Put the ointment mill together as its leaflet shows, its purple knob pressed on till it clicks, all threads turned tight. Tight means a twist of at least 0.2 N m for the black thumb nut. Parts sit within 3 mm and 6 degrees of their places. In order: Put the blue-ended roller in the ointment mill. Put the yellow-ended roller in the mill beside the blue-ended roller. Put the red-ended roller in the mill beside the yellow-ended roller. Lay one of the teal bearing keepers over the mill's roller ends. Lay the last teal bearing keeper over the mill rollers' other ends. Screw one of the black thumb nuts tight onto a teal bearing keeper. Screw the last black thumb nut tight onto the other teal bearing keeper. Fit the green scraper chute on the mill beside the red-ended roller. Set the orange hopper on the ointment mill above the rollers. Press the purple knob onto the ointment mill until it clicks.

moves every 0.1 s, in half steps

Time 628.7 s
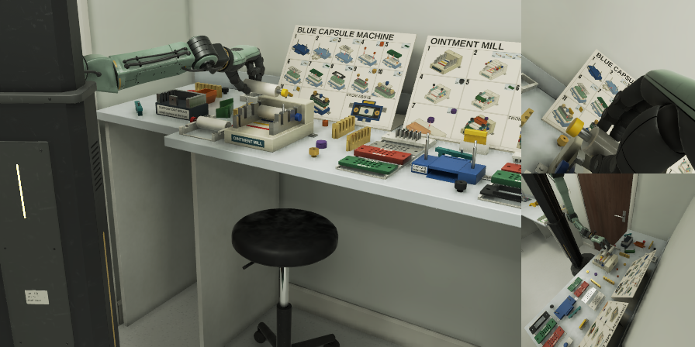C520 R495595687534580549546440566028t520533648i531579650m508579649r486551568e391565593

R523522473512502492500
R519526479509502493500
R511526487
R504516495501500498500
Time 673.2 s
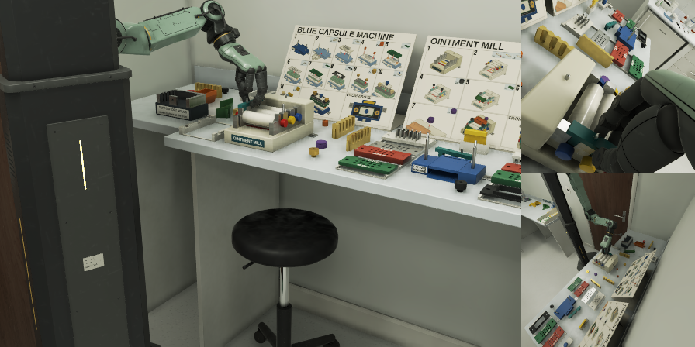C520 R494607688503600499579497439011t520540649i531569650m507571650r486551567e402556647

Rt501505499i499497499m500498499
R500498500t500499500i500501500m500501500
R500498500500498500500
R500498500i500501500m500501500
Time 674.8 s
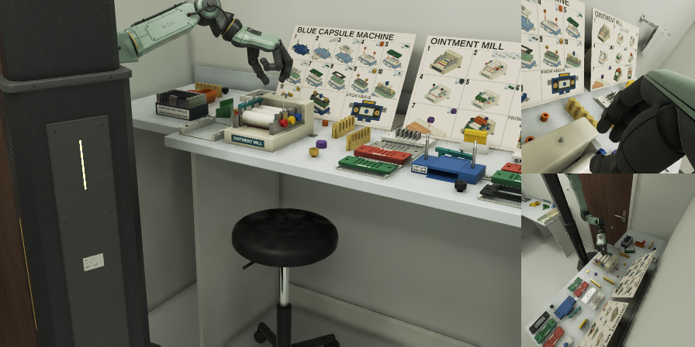C520 R510590685526596513596475485028t519533649i531579650m508579650r486548580e394561633

hold
B500500501
B500500509
B500500523
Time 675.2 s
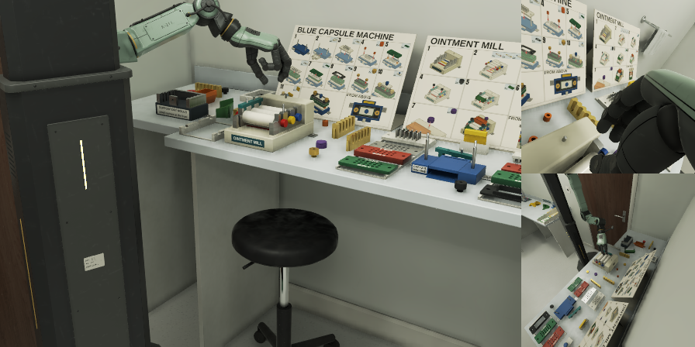C520 R509590688526595514596475487028t519533649i531579650m508579650r486548579e394561633

R499500502500498500500 B500500538
B500500547
B500500549
B500500543
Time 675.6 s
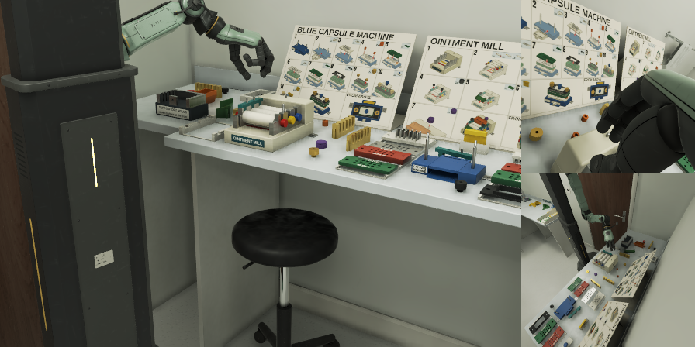C520 R495590705524595517597475501028t519533649i531579650m508579650r486548579e390561634

B500500531
B500500516
R501500498 B498500504
B494500500
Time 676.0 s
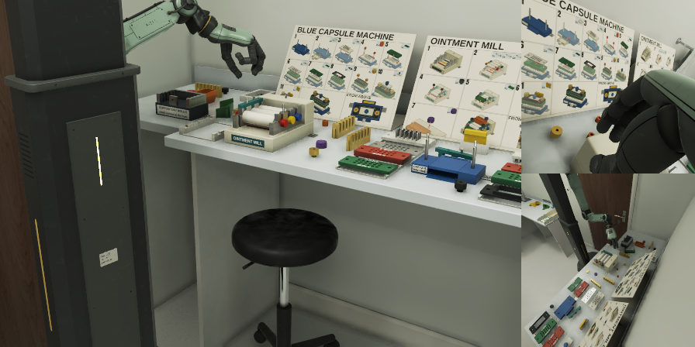C520 R491590709524595518597475505028t519533649i531579650m508579650r486548579e388561635

B488500501
R503500497 B482500502
B477500503
B472500505
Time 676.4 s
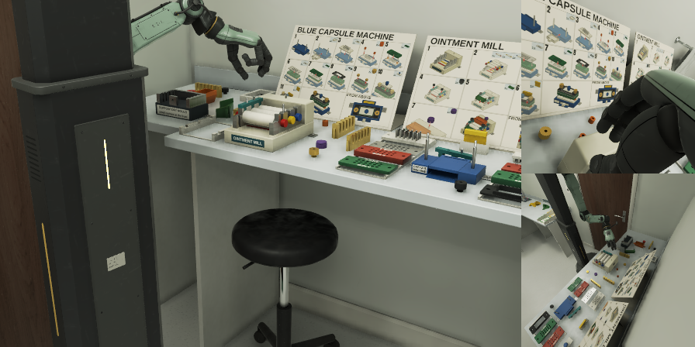C520 R496590704523595518597475506028t519533649i531579650m508579650r486548579e393561629

B466500506
B461500507
B457500507
B453500508
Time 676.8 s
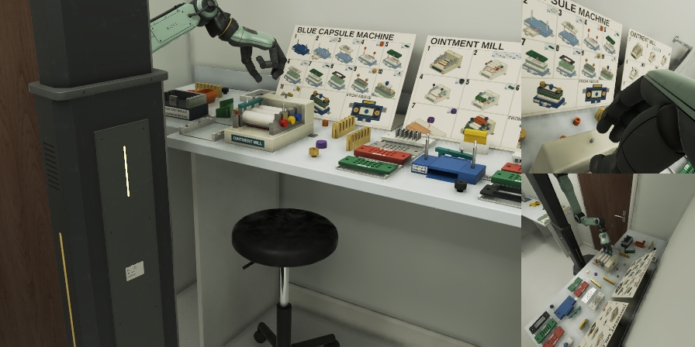C520 R507590693523595519597475508028t519533649i531579650m508579650r486548579e404561618

B449500508
B446499509
B443499510
B440499509
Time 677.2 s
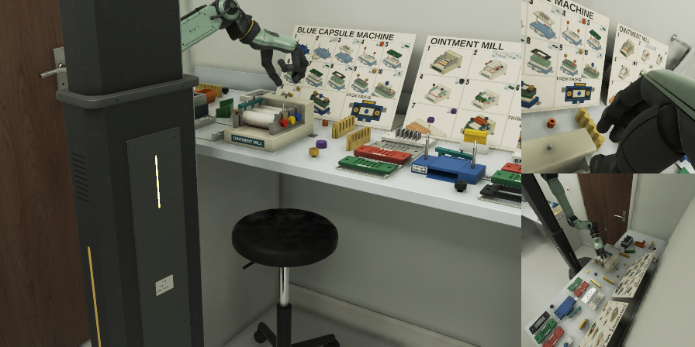C520 R521590680522595520596475510028t519533649i531579650m508579650r486548579e420561602

B438500508
B437499509
B436499511
B435499510
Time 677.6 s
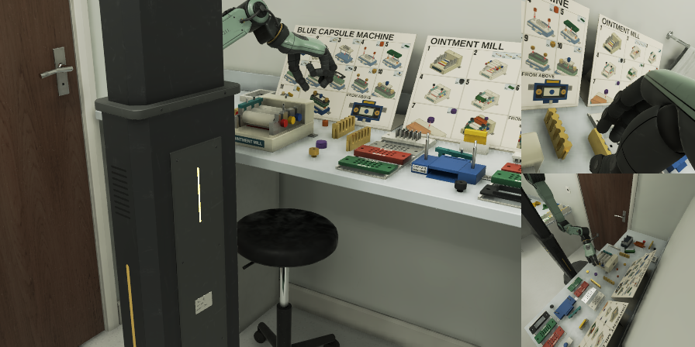C520 R539590664522595520596475513028t519533649i531579650m508579650r486548579e440561584

B435499509
B435499510
B436499509
B437500509
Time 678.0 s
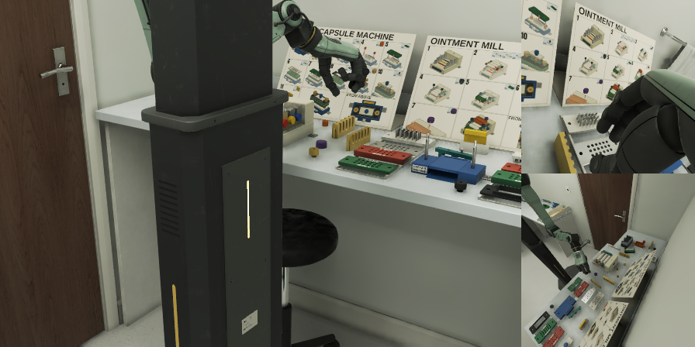C520 R557590649521595521596475516028t519533649i531579650m508579650r486548579e461561565

B439500509
B442499510
B445499510
B448500507
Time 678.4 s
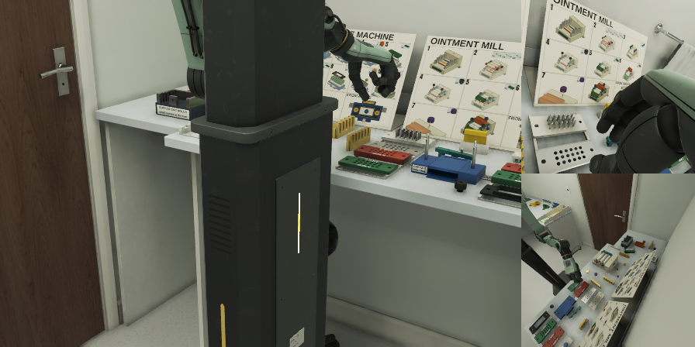C520 R574590636520595522595475519028t519533649i531579650m508579650r486548579e480561549

B452500506
B456500508
B460500507
B464500506
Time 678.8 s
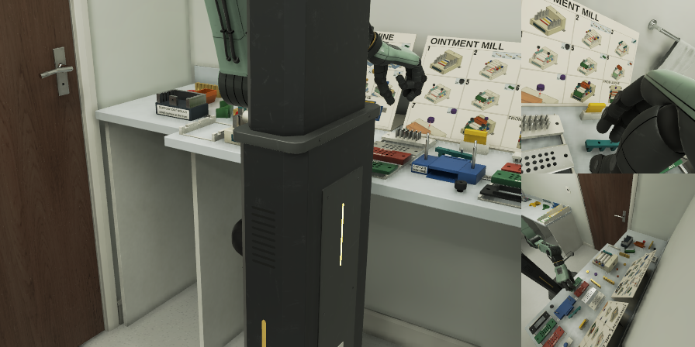C520 R587590627520595522595475521028t519533649i531579650m508579650r486548579e495561538

B469500506
B475500505
B481500503
B486500502
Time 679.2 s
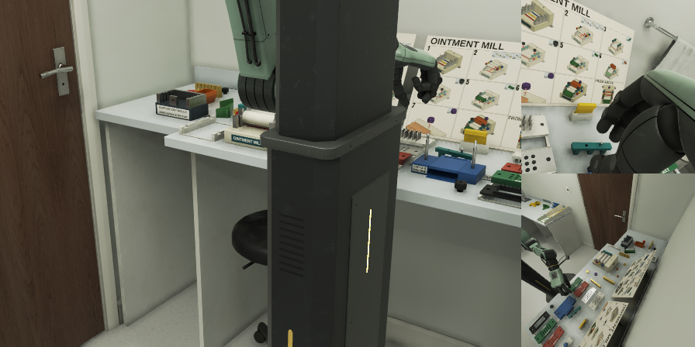C520 R594590622520595522594475522028t519533649i531579650m508579650r486548579e504561531

B491500502
hold
hold
R501500503
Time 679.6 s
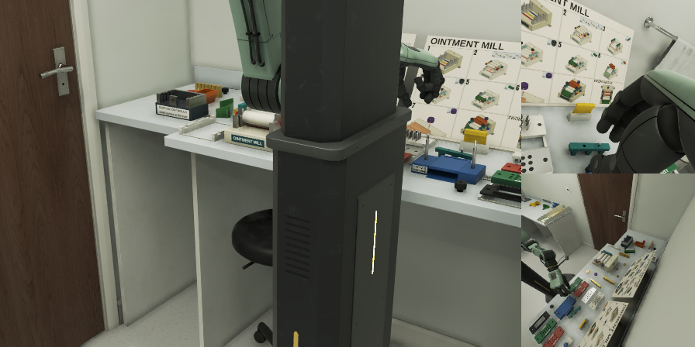C520 R595590621520595522594475522028t519533649i531579650m508579650r486548579e506561530

R520504510494494500500
R542512518487488499500
R558520527477478498500
R565528532469470497500
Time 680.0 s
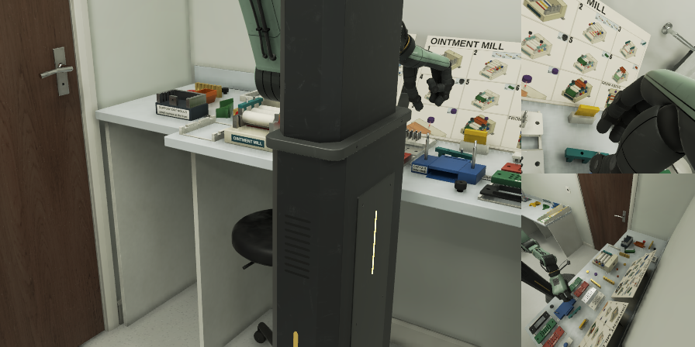C520 R604594625519598512590478537028t519533649i531579650m508579650r486548579e513558536

R566536530464464499500
R559544525461462500500
R550550515465464502500
R542556508469470503500
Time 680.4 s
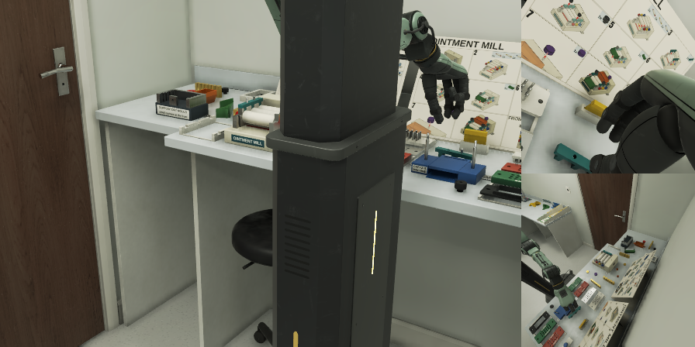C520 R617604629517598489577494564028t519533649i531580650m508579650r486548579e527549548

R529552503480480503500
R513542499489488502500
R504528495
hold
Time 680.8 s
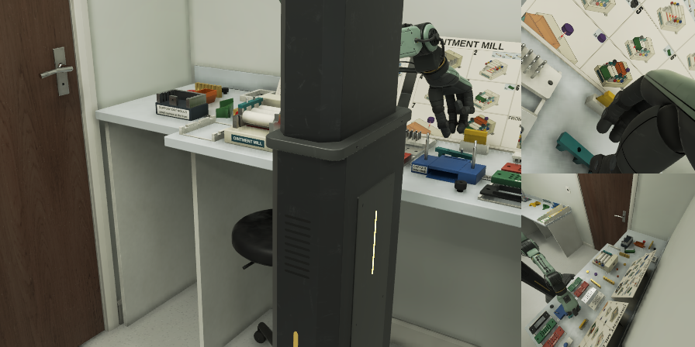C520 R620612629517597482572500570028t519533649i531580650m508579650r486548579e533544553

hold
hold
hold
hold
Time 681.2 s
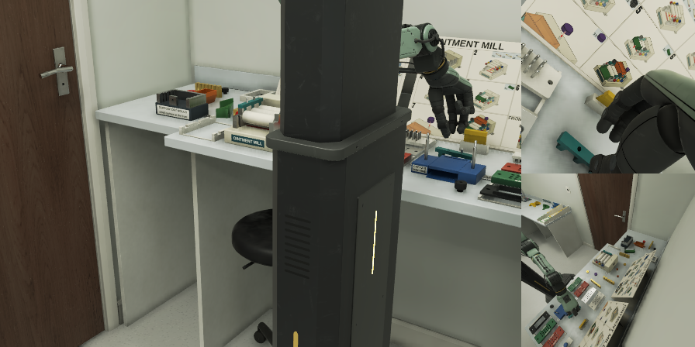C520 R620612629517597483572500570028t519533649i531580650m508579650r486548579e533544552

R500500500
R502500501
hold
hold
hold
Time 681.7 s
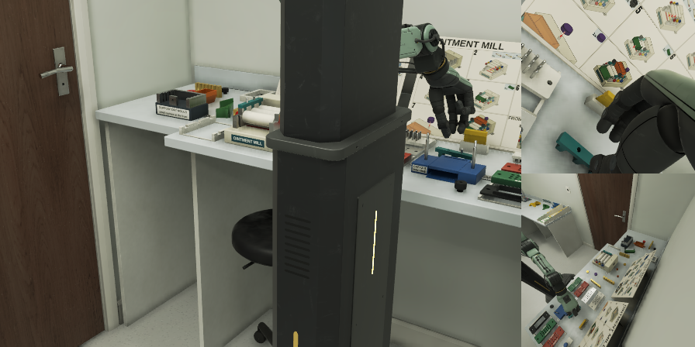C520 R620612629517597483572500570028t519533649i531580650m508579650r486548579e533544553

R501516496
R505534491
R509544488
R508544490
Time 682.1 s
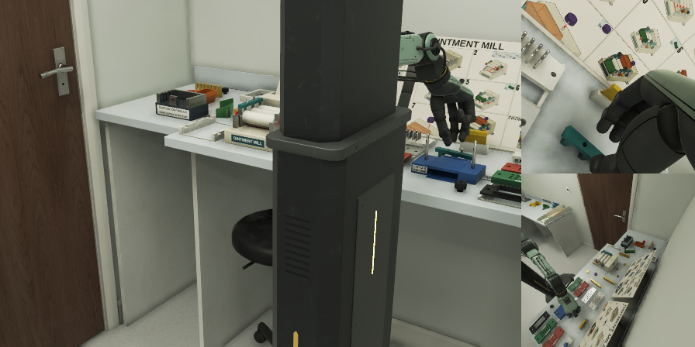C520 R621618627517597483572500570028t519533649i531580650m508579650r486548579e534543553

R507540492
R507532494
R501518496
hold
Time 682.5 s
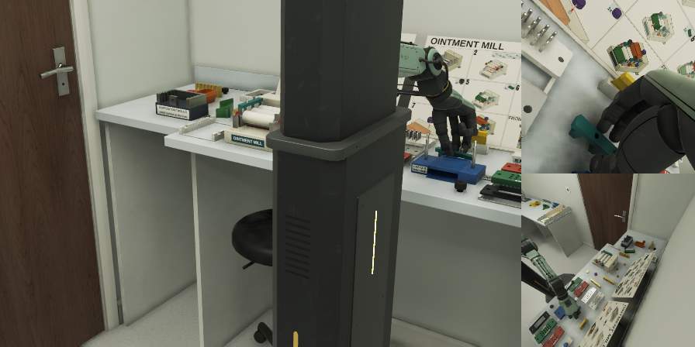C520 R622625626517597483572500570028t519533649i531580650m508579650r486548579e537541554

R500500500
hold
hold
Rt500502500m501498500
Rt500506500i500496500m501495500
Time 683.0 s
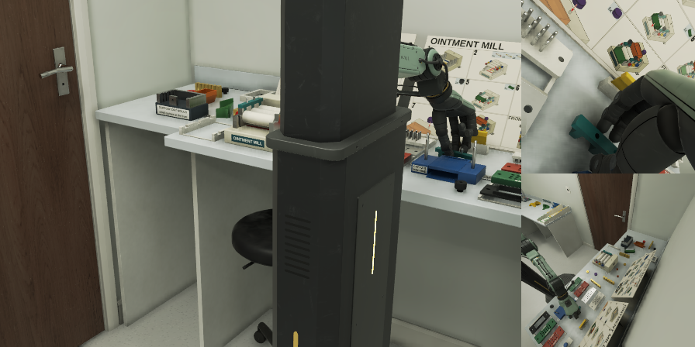C520 R622625626517597483572500570026t519534649i531579650m508578650r486548579e537541554

Rm500495500
Rt500505500i500496500m500495500
Rt500505500i500496500m500495500
Rt500505500i500496500m500495500
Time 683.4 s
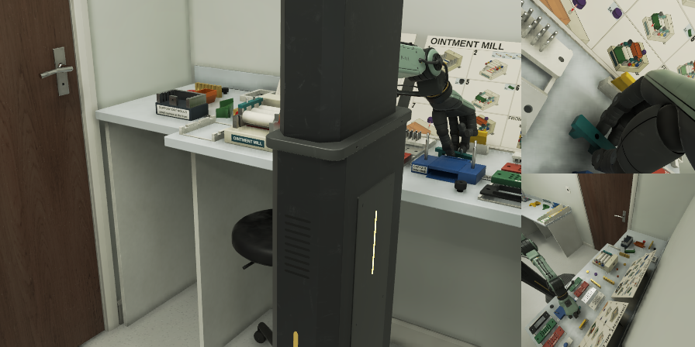C520 R622625626517597483572500570014t520540649i531574650m508572650r486548579e537541554

Rt500500499i500496501m500499500
Rt500502499i499500500m500498499
Rt501510497i499498499m500496498r500500499
Rt501517496i499495498m499493497r500500496
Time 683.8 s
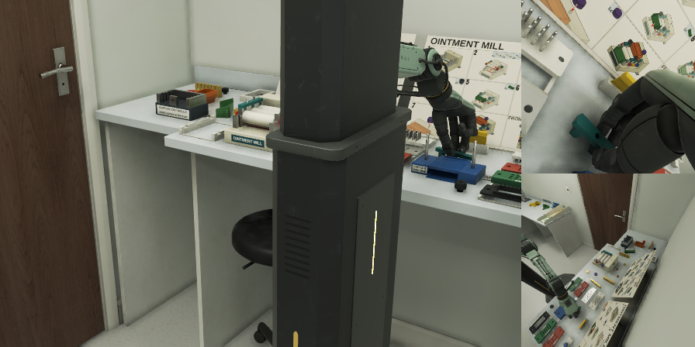C520 R622625626517597483572500570013t520540649i530573650m509572650r486548579e537541554

Rt502519494i499492497m499491496
Rr500500496
Rt501517494i499491497m499490496r500500497
Rr500500497
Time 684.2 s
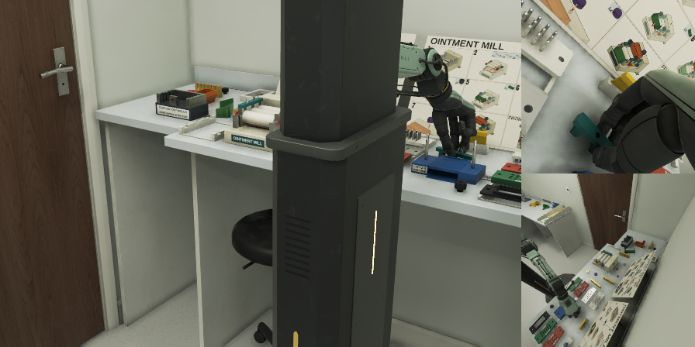C520 R622625626517597483572500570011t520542648i531573650m508571650r486548574e537541554

Rr500501497
R500494500
R500476500r500501497
R500454500500498500500
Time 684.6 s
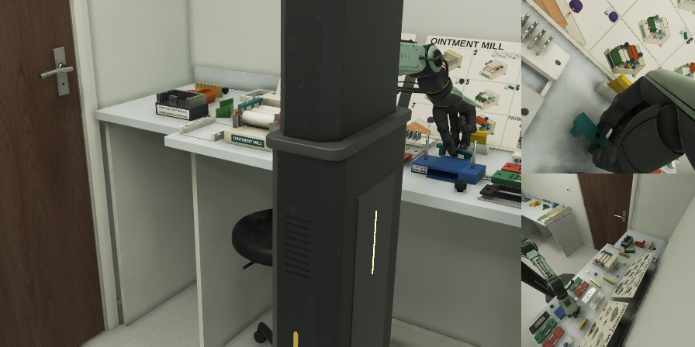C520 R622622626517597483572500570011t520542648i531573650m508571650r486549570e536542553

R496434500504494501500r500501497
R491424501508490501500
R484422502513486499500
R472424506520478497500r500502499
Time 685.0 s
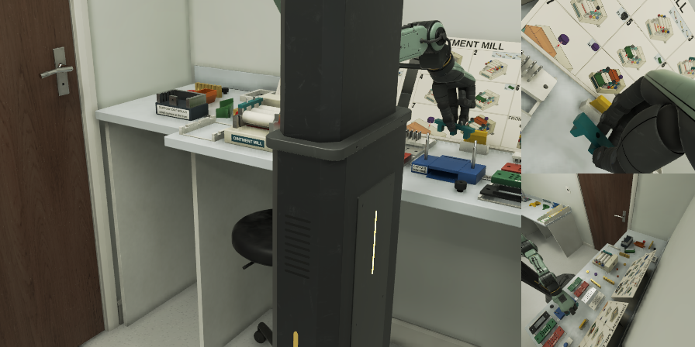C520 R620606627519598493565493576011t520542648i531573650m508571650r486550568e531547547

R462428509527472497500
R445436515529466496500
R422444525531456493500
R400462537522448493500
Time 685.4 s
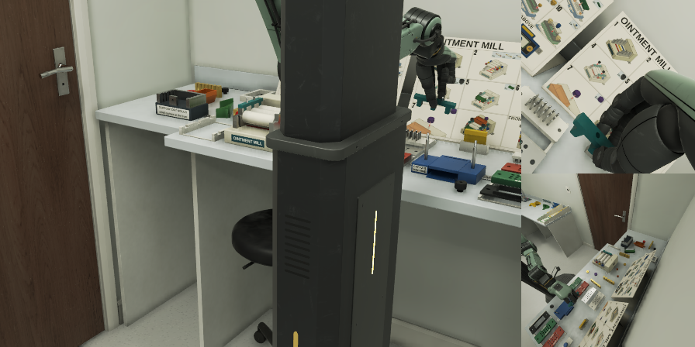C520 R608593632522596516544476586011t520542648i531573650m508571650r486552567e523555537

R391482544507444494500
R390496547498442493500
R391500548494440493500
R390502547492438493500
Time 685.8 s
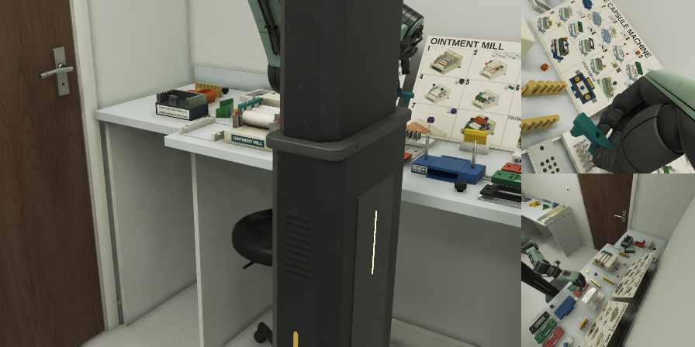C520 R582590643518595526497475597011t520542648i531573650m508571650r486552567e519557537

R390500547493438491500
R390500547493438491500t500517494
R387500549493438491500
R387502549492440493500
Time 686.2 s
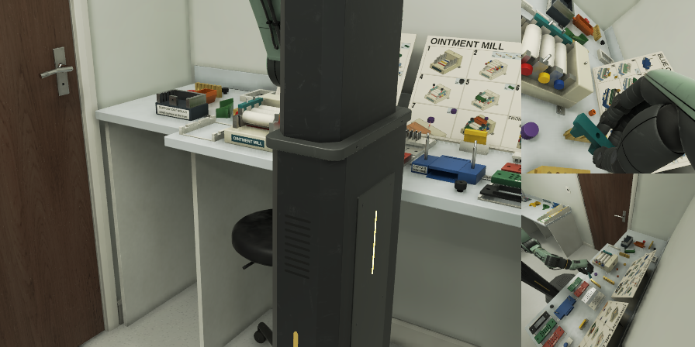C520 R557591653514595528452482586011t519542648i531573650m508571650r486552567e518554544

R389502549492444493500
R389502549490448492500
R387504549486454492500
R392512546488460493500
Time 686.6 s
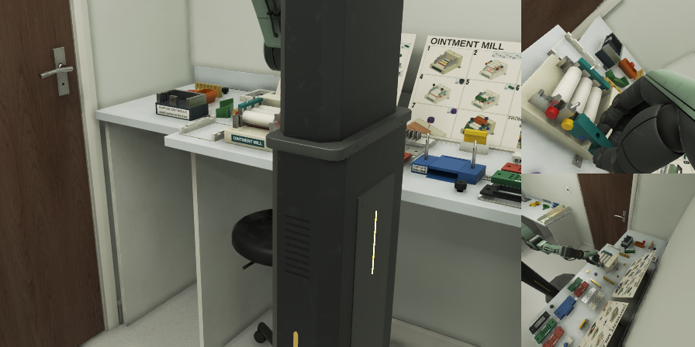C520 R533592664511597524423493564011t519542648i531572650m508571650r486552567e516549557

R400522543492468493500
R424532531496478494500
R454538519497486497500
R480532507
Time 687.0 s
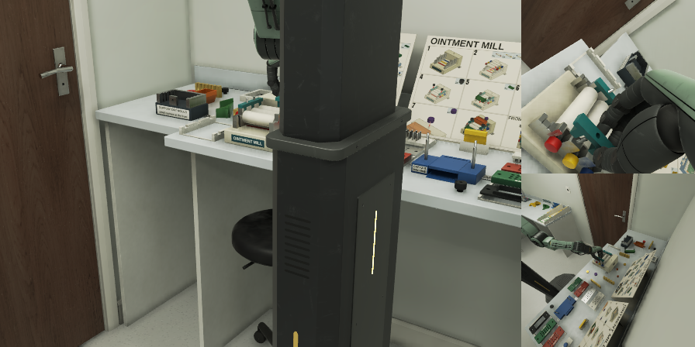C520 R519599670511597521414499551011t519542648i531572650m508571650r486552567e512544565

hold
R501502498502500501500
hold
hold
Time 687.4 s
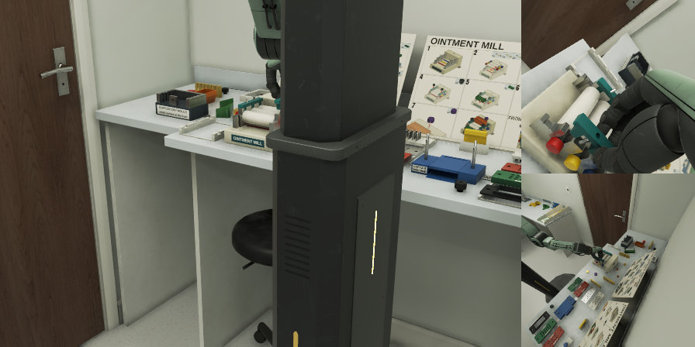C520 R519600670511597522414498551011t519542648i531572650m508571650r486552567e511544565

R500500500
R502504501502502501500
R502510501
R500514500502502501500
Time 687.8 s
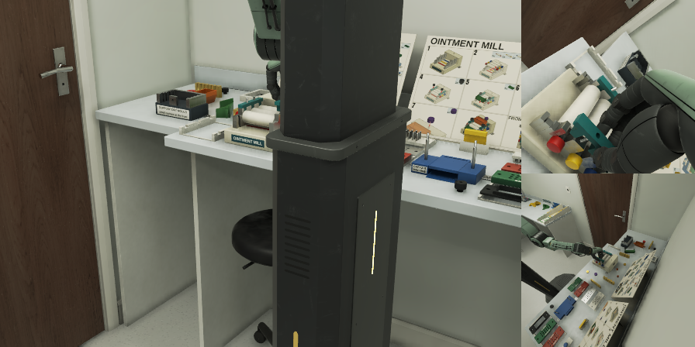C520 R519602670511597523415497552011t519542648i531572650m508571650r486552567e511545565

R500518500
R500524500
R500522500
R498518499
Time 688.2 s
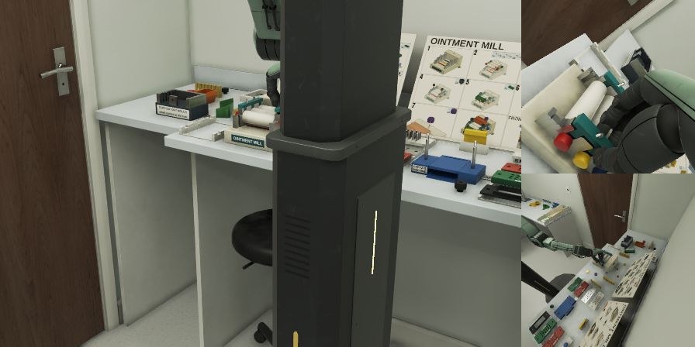C520 R519606670511597523415497552011t519542648i531572650m508571650r486552567e511545565

R500512500
hold
hold
Rt500516495m500491496
Rt500507498i499496499m500495498
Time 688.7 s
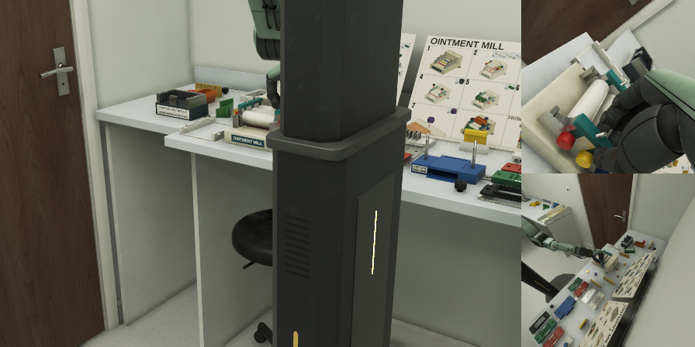C520 R519607670511597523415497552011t519542648i531572650m508571650r486552567e511545565

R498498499500498500500t501500500i500501500m499500500
R499498497t500499500m500501500
R501498498500498500500i500501500m500501500
R501498498i500501500m500501500
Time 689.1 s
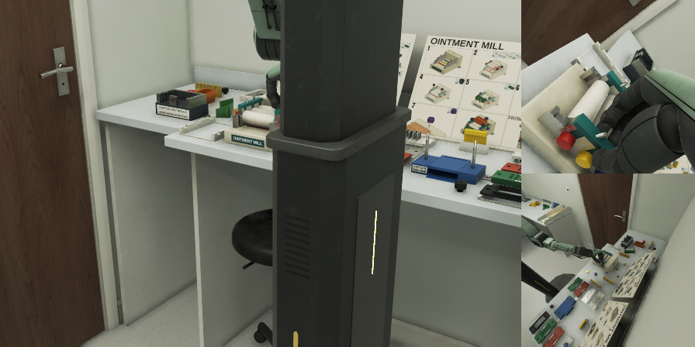C520 R519607670511597523414497551015t519540649i531574650m508573650r486552567e512544565

R498494499t500499500i500502500m500502500
R498474493t500494500i500505500m500506500r500499501
R502454484500504500500t500490500i500508500m500508500r500498506
R530450460501514503500i500507500m500507500r500497508
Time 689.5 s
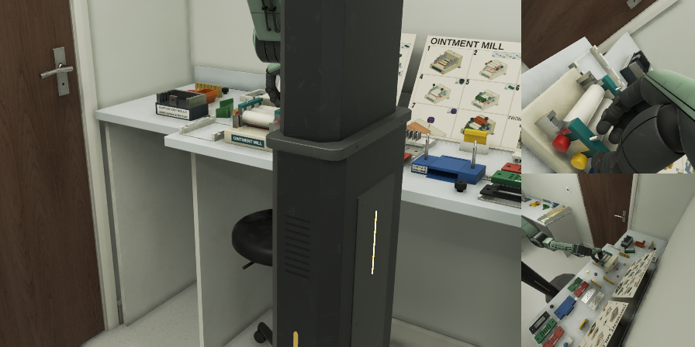C520 R519602669511597524415497552026t519535649i531579650m508579650r486551569e511546563

R559458437503524508500i500503500r500497508
R580474420508536514500m501502499r500499506
R590490412509546516500r500500504
R590498410509558514500
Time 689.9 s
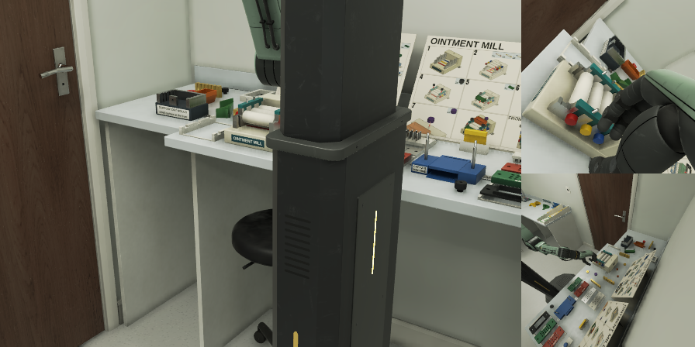C520 R535595653509596526431487572034t519530649i531583650m508583650r486549578e512555546

R588500412508566514500
R584502415506570513500r500500501
R580502420506572513500
R579504423506572513500
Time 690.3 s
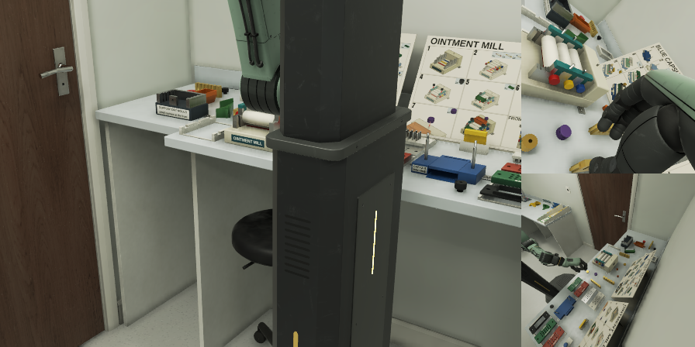C520 R553595634512596526477477595034t519530649i531583650m508583650r486549580e505562526

R576504426506572513500
R575502428506572513500
R572500429505572510500
R572500431505572508500
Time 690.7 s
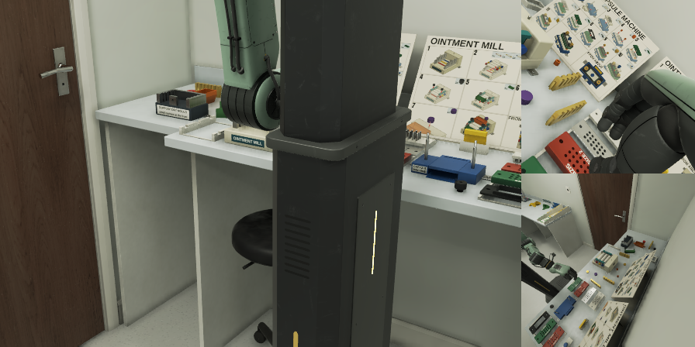C520 R567595620514596524524474593034t519530649i531582650m508583650r486549580e497565515

R572502431507570509500
R572502431507568509500
R574502430508568507500
R576502426505570508500
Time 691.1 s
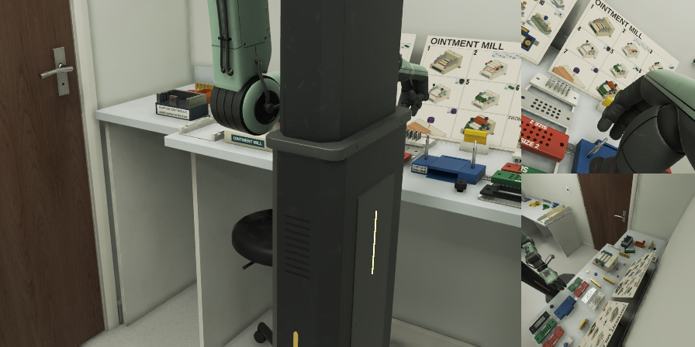C520 R585595603518596520574473562034t519530649i531582650m508583650r486549580e494565511

R581504422502570511500
R589514421495568519500
R590528421488564525500
R580550432484556526500
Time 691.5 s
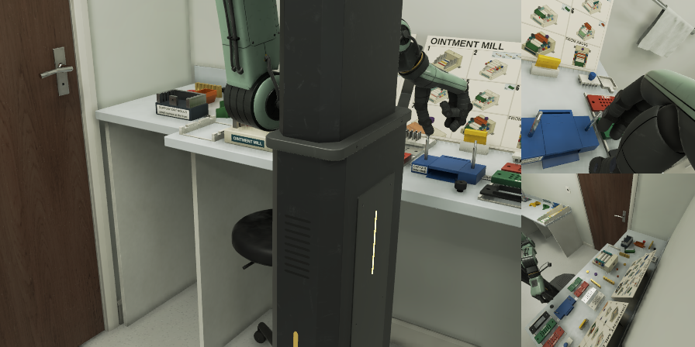C520 R603599585511599511597487519034t519530649i531582650m508583650r486549580e502564517

R563570447482544523500
R538572468487530516500
R515558484493518508500
R502534494
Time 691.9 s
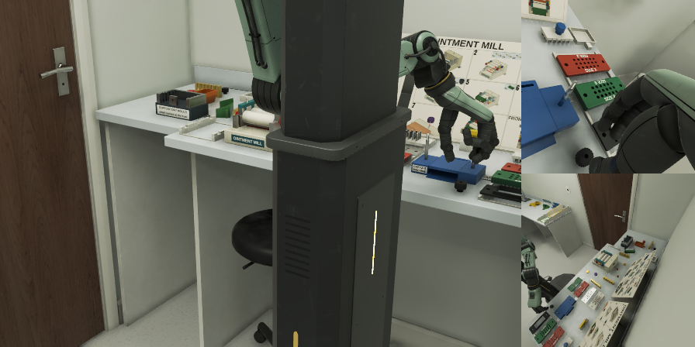C520 R611613577499600501600501495034t519530649i531582650m508583650r486549580e512562523

hold
hold
hold
R500518500
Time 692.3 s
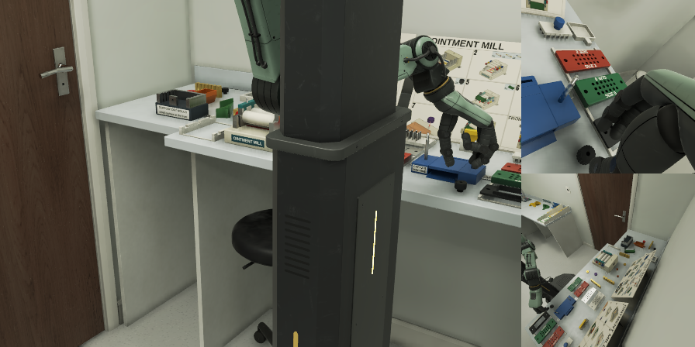C520 R611614577500600500600500495034t519530649i531582650m508583650r486549580e512562523

R500534500498500499500
R500544500
R500544500
R501542498
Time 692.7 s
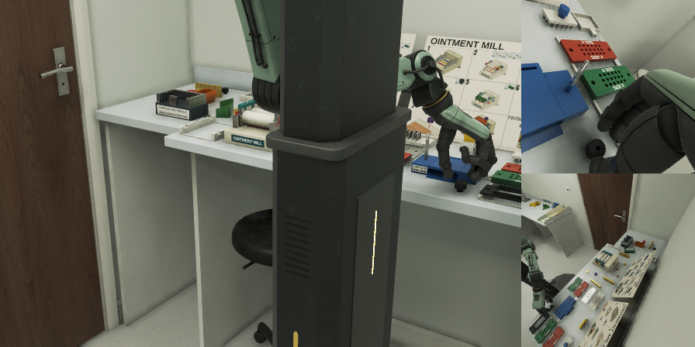C520 R611623577500600499600500494034t519530649i531582650m508583650r486549580e512561524

R500534500
R500518500
hold
hold
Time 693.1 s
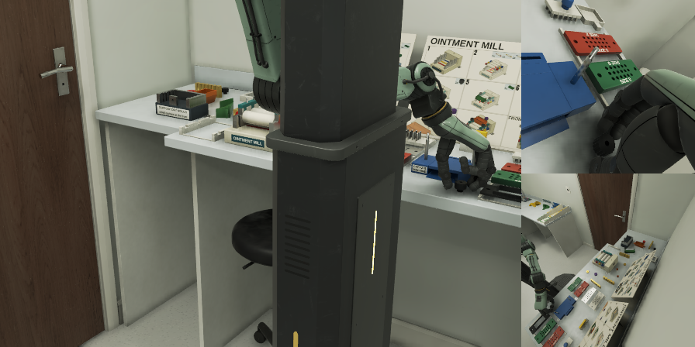C520 R611628577500600500600500494034t519530649i531582650m508583650r486549580e512561524

Rt500502500i500499500m500499500
Rt500505500i500495500m500496500
Rm500496500
Rt500505500i500495500m500496500
Rt500504500i500495500m500496500
